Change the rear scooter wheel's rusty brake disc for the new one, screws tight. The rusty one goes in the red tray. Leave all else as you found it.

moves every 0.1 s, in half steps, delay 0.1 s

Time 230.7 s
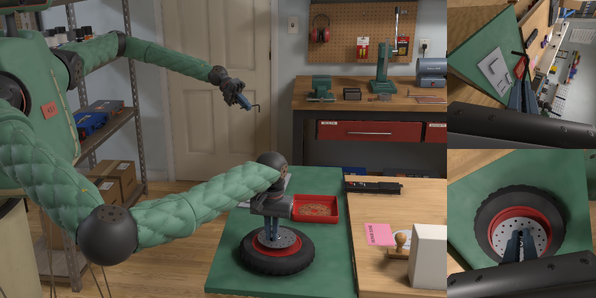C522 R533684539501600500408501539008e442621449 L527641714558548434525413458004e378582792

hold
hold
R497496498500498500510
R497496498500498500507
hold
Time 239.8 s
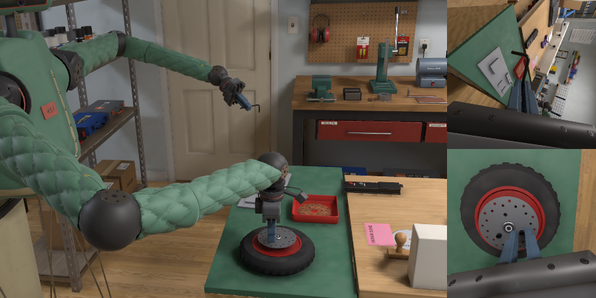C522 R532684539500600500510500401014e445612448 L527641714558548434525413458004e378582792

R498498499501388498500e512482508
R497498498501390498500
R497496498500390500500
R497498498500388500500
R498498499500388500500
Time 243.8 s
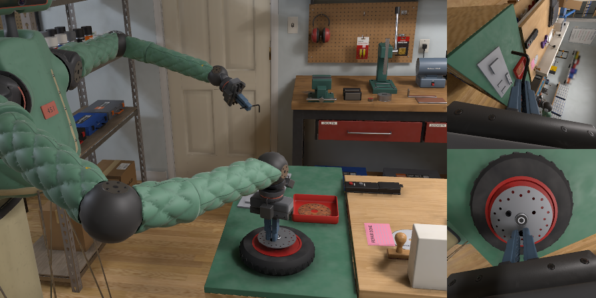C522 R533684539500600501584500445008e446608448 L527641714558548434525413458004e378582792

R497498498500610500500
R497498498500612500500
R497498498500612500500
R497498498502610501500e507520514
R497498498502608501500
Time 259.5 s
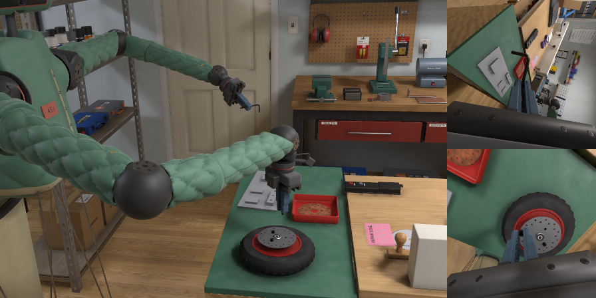C522 R542673554500600500558500418009e456604459 L527640714558548434525413458004e378581792

R501518448500462500500
R499522461500464500500
R498522477500464500500
R498516489500464500500
R497508493499478497500
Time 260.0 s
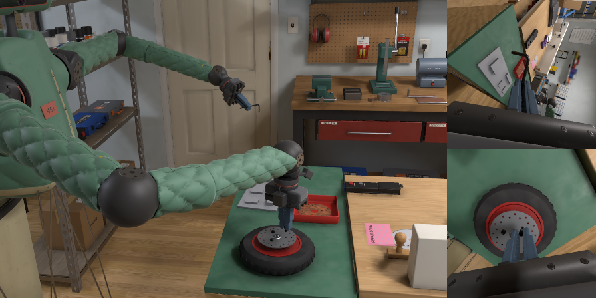C522 R543679543500600500581500441009e453604455 L526641714558548434525413458004e378581792

hold
R497496498500500500500
R498496499
hold
hold
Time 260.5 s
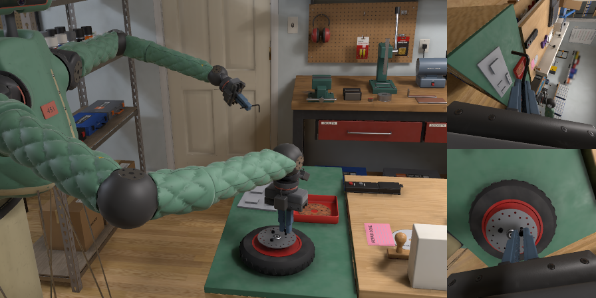C522 R543680543500600500586500449009e452605455 L527640714558548434525413458004e378581792

R497502498
R497508498
R497510498
R497508498
R497506498
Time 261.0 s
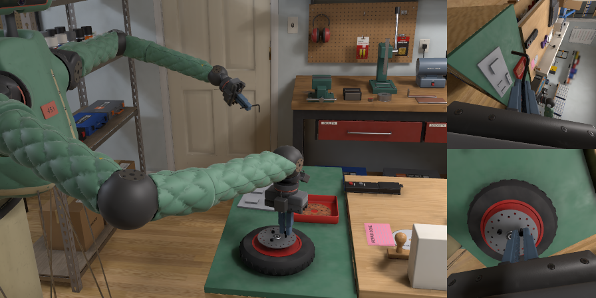C522 R543682543500600500586500449009e452606455 L527641714558548434525413458004e378581792

R497506498
R497506498
R498504499500506500500
R498500499502542501500
R498502499503580499500 L483494503
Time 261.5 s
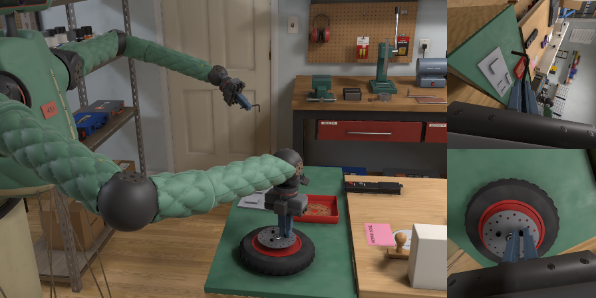C522 R543684543500600500585500447008e452607455 L526640714558548434525413458004e378581792

R498502499501598498500
R497502498500602500500
R498502499500602500500e507514514
R498502499500604500500
R498502499500602500500
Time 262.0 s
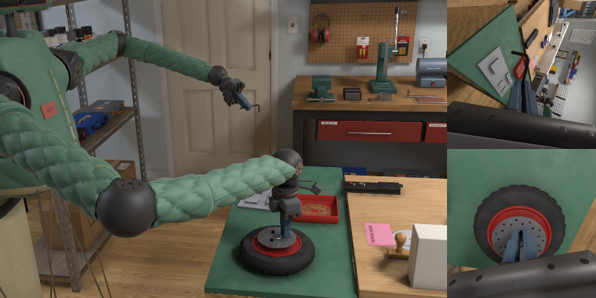C522 R543684543500600500505500400008e451610455 L526641714558548434525413458004e378582792

R498502499502604501500
R498502499502604501500
R498502499500606500500
R498502499500604500500e506516513
R498502499500604500500
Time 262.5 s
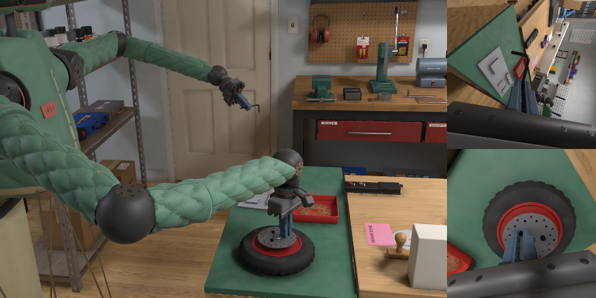C522 R543684543500600500427500432008e451614456 L526641714558548434525413458004e378582792

R498502499500604500500
R498502499500602500500
R498502499501604498500
R498502499501596498500
R497502498502560501500
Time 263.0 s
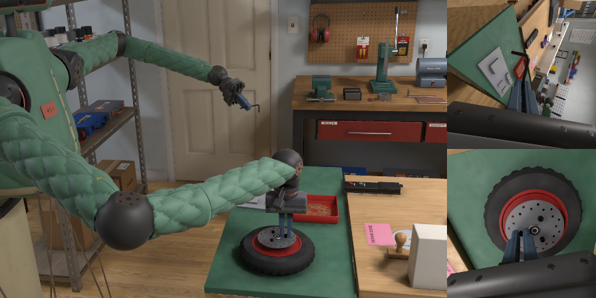C522 R543684543501600500404500529008e449619456 L526641714558548434525413458004e378582792

hold
R498502499500504500500
hold
R498502499500500500510
R498502499500500500507
hold
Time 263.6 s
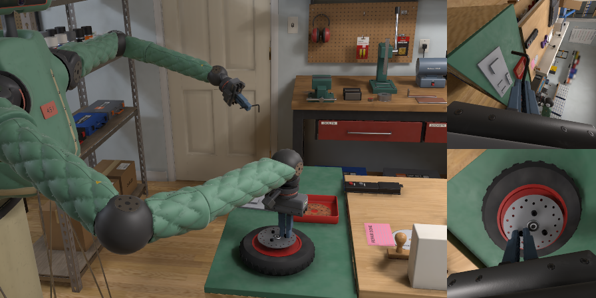C522 R543684543500600500411500546008e449620456 L526641714558548434525413458004e378582792

hold
R497498498501492498500
R497494498501454498500e512486508
R497494498500412500500
R498496499500392500500
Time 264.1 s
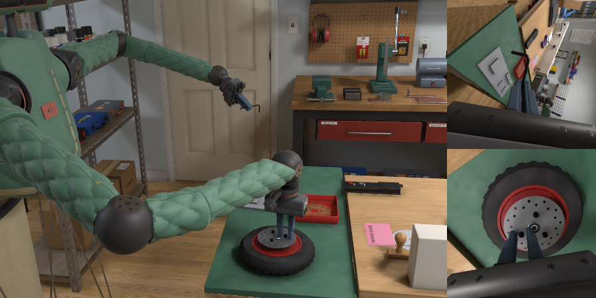C522 R543684543500600501403500524016e450617456 L527641714558548434525413458004e378581792

R497498498500390500500
R498496499501390498500
R498498499501390498500
R497496498498390499500
R497496498498392499500e514482512 L483492503
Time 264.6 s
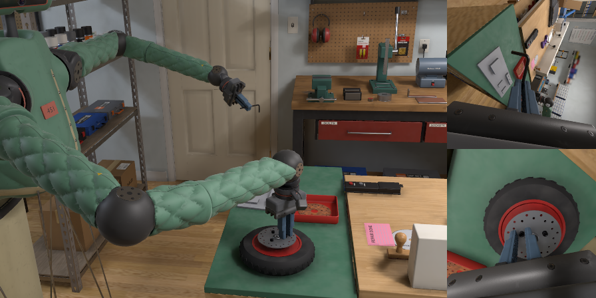C522 R543685543500600501424501435015e450615456 L527641714558548434525413458004e378581792

R498496499500390500500 Le496528499
R498496499500390500500
R497496498501388498500
R498496496501390498500
R498498496500388500500
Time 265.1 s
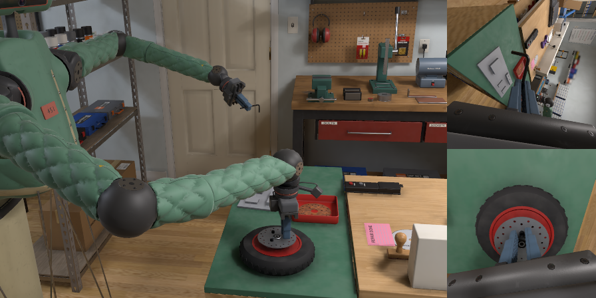C522 R543684543500600500517500401015e452610455 L527641714558548434525413458004e378581792

R498498499500390500500
R498496499500388500500e513486513
R498496499500388500500
R498496499500392500500
R497498498500390500500
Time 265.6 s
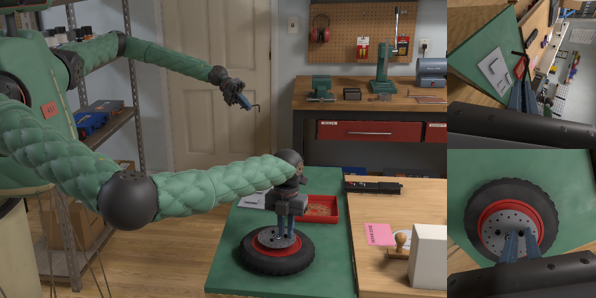C522 R543684543500600500597500475015e453605455 L527641714558548434525413458004e378582792

R497496498501390498500
R497496498501388498500
R497496498500390500500
R498496499500390500500e513488513
R498498499500388500500
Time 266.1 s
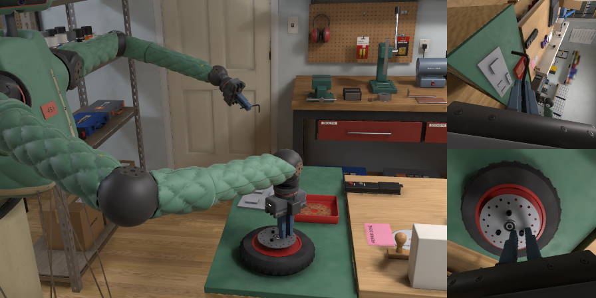C522 R543684542500600500578500563015e453603455 L527641714558548434525413458004e378582792

R498496499498392499500
R498496499500390500500
R497496498500390500500
R497498498501390498500
R497498498501396498500
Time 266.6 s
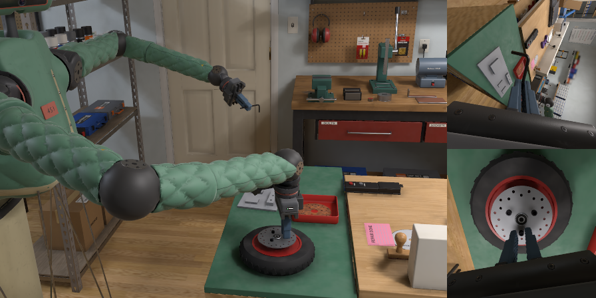C522 R543684543500600500484500599015e454600455 L527641714558548434525413458004e378581792

R497496498500438500500
R498496499500476500500
R498498499
R497498498500500500485
hold
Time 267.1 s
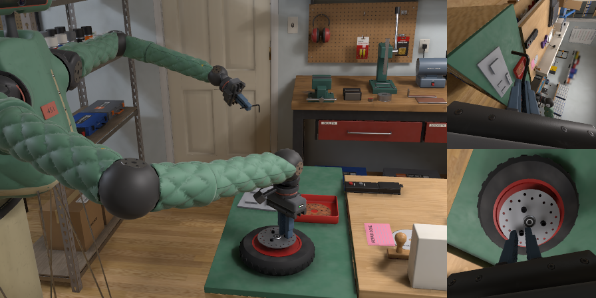C522 R543684543500600501438500579015e454600455 L527641714558548434525413458004e378582792

hold
hold
R498498499500508500500
R498498499500548500500e510500514
R498498499500588500500
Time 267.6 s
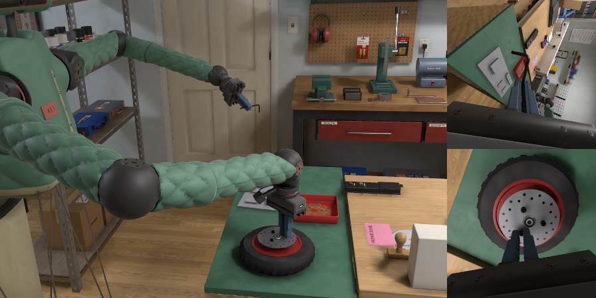C522 R543684543500600501445500583008e454599455 L527641714558548434525413458004e378582792

R497498498500604500500
R497498498500610500500
R497498498502612501500
R497498498502612501500
R497498498500608500500
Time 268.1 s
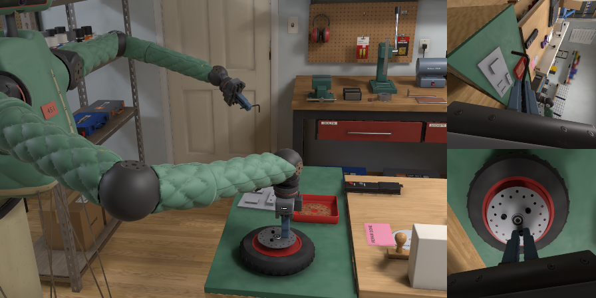C522 R543684543500600500531500595008e453601455 L527641714558548434525413458004e378582792

R498498499500608500500
R498498499500610500500e509512516
R498498499500612500500
R498498499501608498500
R498498499501610498500
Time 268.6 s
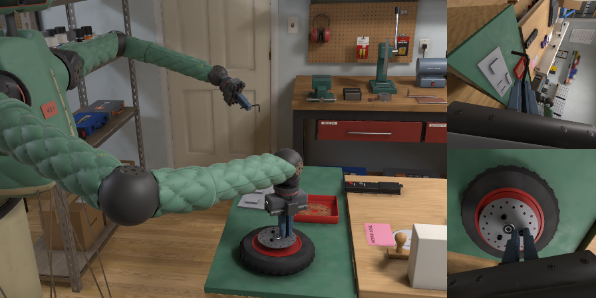C522 R543684543500600500599500511008e453605455 L526641714558548434525413458004e378582792

R497498498502610501500
R497498498502612501500
R498498499500610500500e507512512
R498498499500612500500
R498498499500610500500
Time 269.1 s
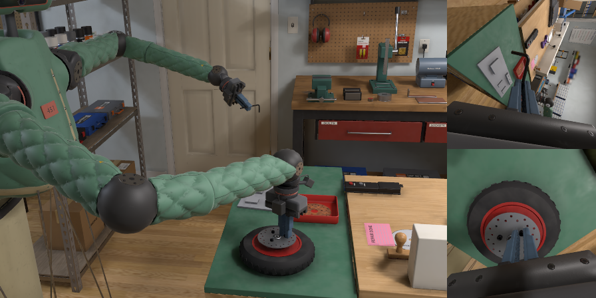C522 R543684543500600500567500426008e452607455 L527641714558548434525413458004e378582792

R498498499500610500500
R498498499500610500500
R498498499500612500500
R498498499500610500500
R498498499500610500500e504514512
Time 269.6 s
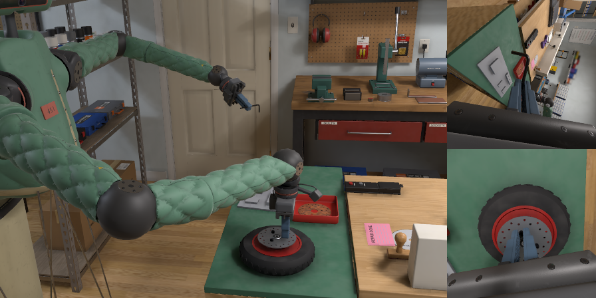C522 R543684543500600500470500405008e451612455 L527641714558548434525413458004e378581792

R498498499501612498500
R498498499500610500500
R497498498500610500500
R498498499500610500500
R498498499503612499500
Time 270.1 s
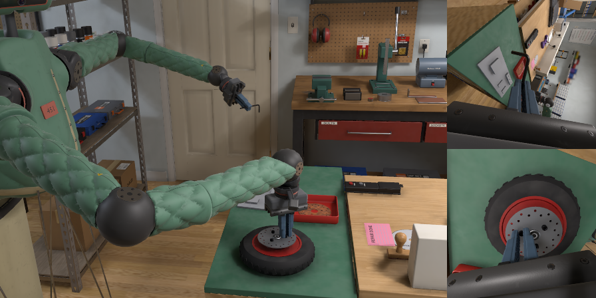C522 R543684543500600500403500477008e450616456 L527641714558548434525413458004e378582792

R498498499501604498500e504516512
R497498498500564500500
R497498498500524500500
hold
hold
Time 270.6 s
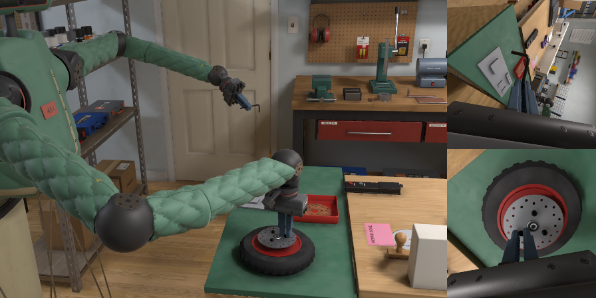C522 R543684543501600500411500546008e449619456 L527641714558548434525413458004e378582792

R498498499500500500510
R498498499500500500506
hold
hold
R497496498500492500500
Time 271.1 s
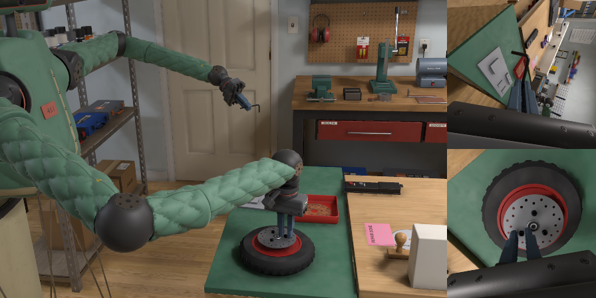C522 R543684543500600500412500547014e449619456 L527641714558548434525413458004e378582792

R497496498500452500500
R497496498500412500500
R497498498500394500500
R499496497500390500500
R499496497501392498500
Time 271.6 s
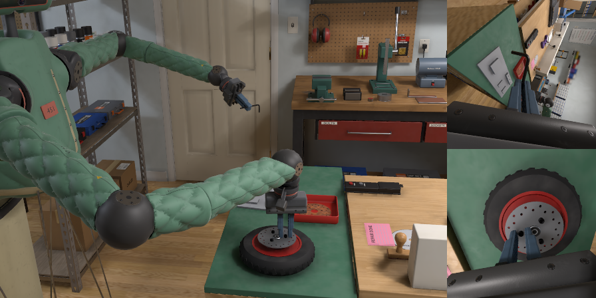C522 R542684543500600500400500492014e450617456 L527641714558548434525413458004e378582792

R498498499501390498500
R497498498500388500500e514484512
R497496498498388499500
R498496499501388498500
R498498499500388500500
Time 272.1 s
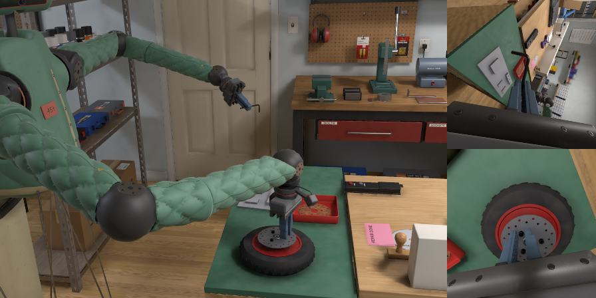C522 R543684542500600500455500410014e451612455 L527641714558548434525413458004e378582792

R499496497500388500500
R497496498500392500500
R497498498501392498500e512486511
R497496498501390498500
R498496499500388500500
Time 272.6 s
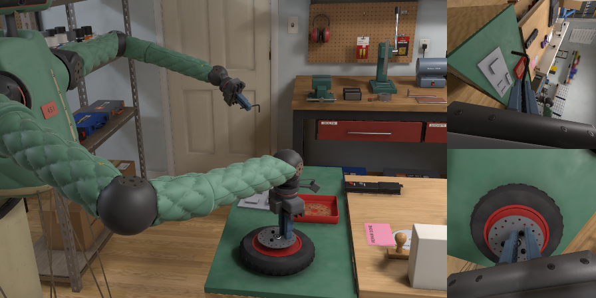C522 R543684543500600500564500423014e452607455 L527641714558548434525413458004e378582792

R498498499500390500500
R498498499500392500500
R497496498500390500500
R497496498501388498500
R498496499501392498500
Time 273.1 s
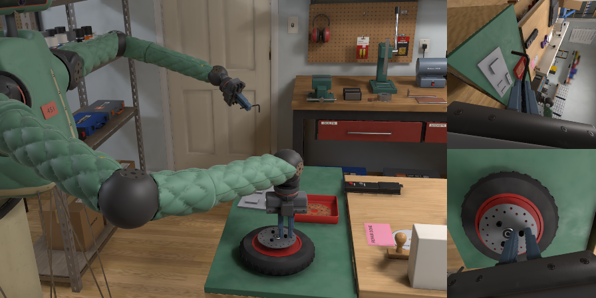C522 R543684543500600500599500517014e453604455 L527641714558548434525413458004e378582792

R498498499500388500500e511488512
R497498498500390500500
R497496498500392500500
R498496499500390500500
R498498499501390498500
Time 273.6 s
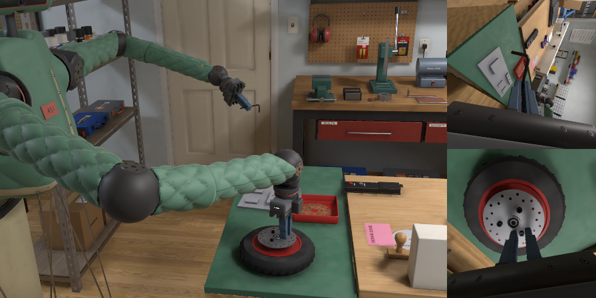C522 R543684543500600500536500593014e454601455 L527641714558548434525413458004e378582792

R497498498501388498500
R497496498498390499500
R498496499498396499500e513492516
R498498499500436500500
R497498498500478500500
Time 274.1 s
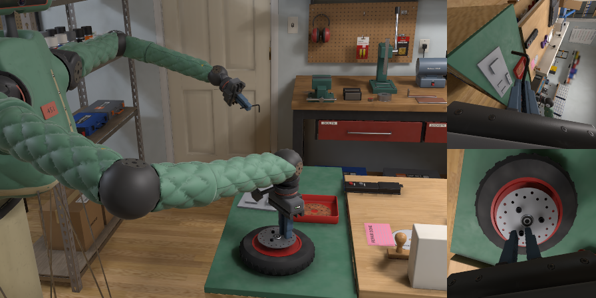C522 R543684543500600500442500581014e454599455 L527641714558548434525413458004e378582792

hold
R499496497500500500485
hold
hold
hold
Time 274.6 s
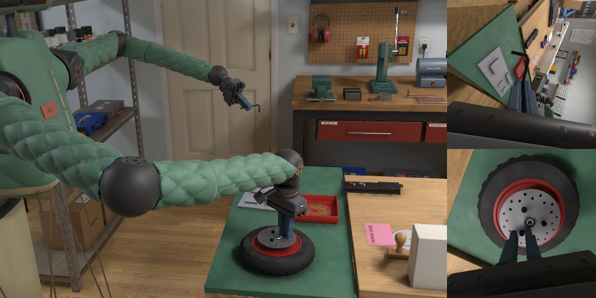C522 R543684543500600500439500579009e454599456 L527641714558548434525413458004e378582792

hold
hold
R497498498500508500500
R497498498500546500500
R497498498500588500500
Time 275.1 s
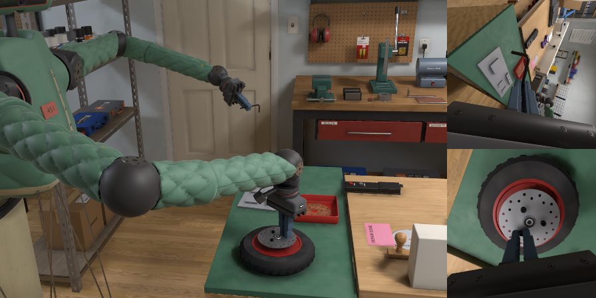C522 R543684543500600500444500583008e454599455 L527641714558548434525413458004e378582792

R497498498500608500500
R497498498500610500500
R497498498501608498500e507512512
R497498498501608498500
R497498498502610501500
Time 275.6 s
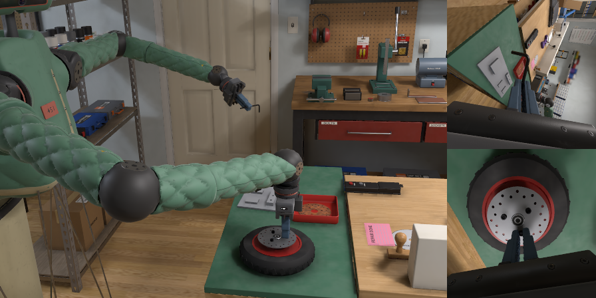C522 R543684543501600500530500595008e453601455 L527641714558548434525413458004e378582792

R497498498502610501500
R498498499500610500500
R498498499500612500500e507510512
R498498499500612500500
R497498498500610500500
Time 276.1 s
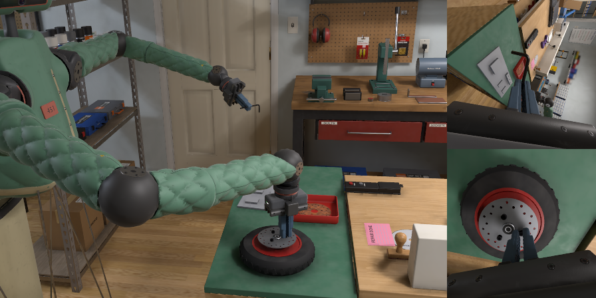C522 R543684542500600500598500522008e453604455 L527641714558548434525413458004e378582792

R498498499501610498500
R498498499501612498500
R498498499500612500500
R498498499502612501500
R498498499501610498500e503512509
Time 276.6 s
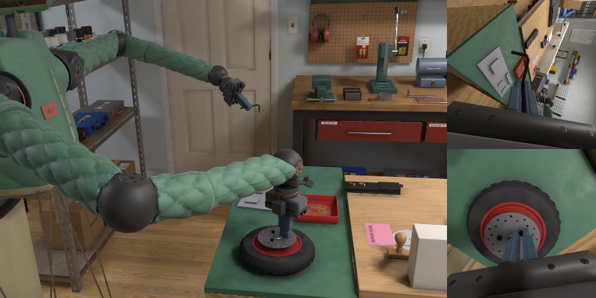C522 R543684543500600500567500426008e452608455 L527641714558548434525413458004e378582792

R498498499501610498500
R498498499500610500500
R498498499500610500500
R498498499500612500500
R498498499502612501500
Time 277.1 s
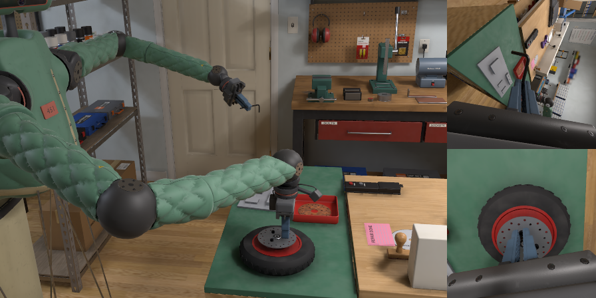C522 R543684543500600500460500408008e451612455 L527641714558548434525413458004e378582792

R498498499502610501500e504516512
R498498499500610500500
R498498499500608500500
R498498499500610500500
R497498498500610500500
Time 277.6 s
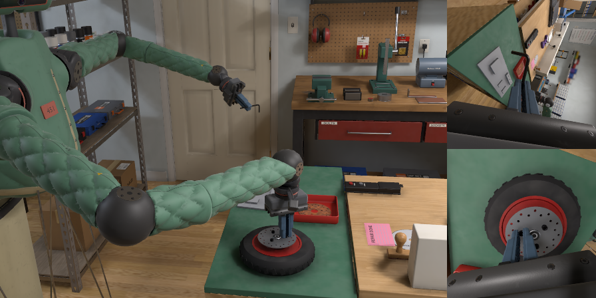C522 R543684543500600501401500488008e450617456 L526641714558548434525413458004e378582792

R497498498500604500500
R497498498500564500500
hold
hold
hold
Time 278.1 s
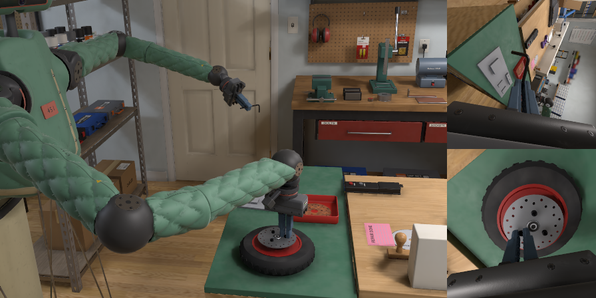C522 R543684543500600500411500546008e449619456 L527641714558548434525413458004e378582792

R497498498500500500510
R497498498500500500507
hold
hold
R498496499500474500500
R498496499500430500500e514486512
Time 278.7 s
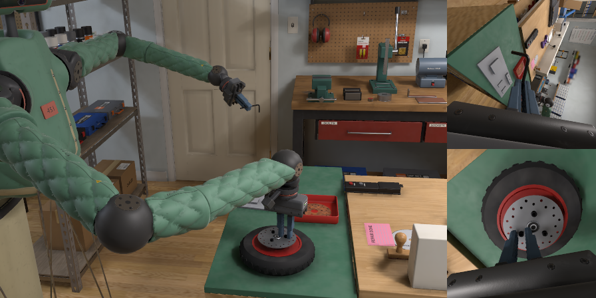C522 R543684542500600500412500547015e449619456 L527641714558548434525413458004e378582792

R498496499501400498500
R498498499501392498500
R498496499500388500500
R497496498500390500500
R497498498500388500500
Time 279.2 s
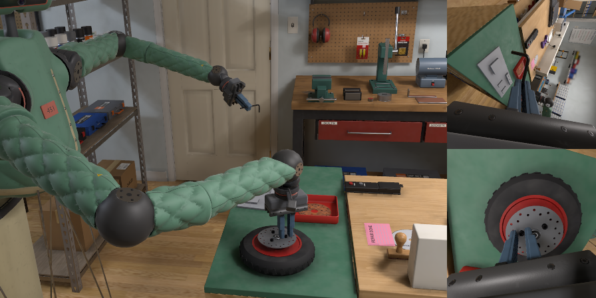C522 R543684543500600501407500463015e450615456 L527641714558548434525413458004e378582792

R498498496498390499500e514486512
R498496499499392497500
R498496499501388498500
R497498498500388500500
R498496496500390500500e514484512
